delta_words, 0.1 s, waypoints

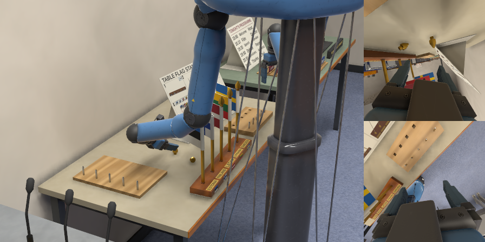R 419 832 2383, 0 100 0, 89 0 45, 94. L -59 998 2064, 57 48 67, -57 -36 74, 72. Base. Camera 1865, 0 40 92, 100 1 0

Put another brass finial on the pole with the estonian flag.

R right 0 L right 20 down 20 near 6 tipnear 5 ccw 6 tipright 6 B500500500
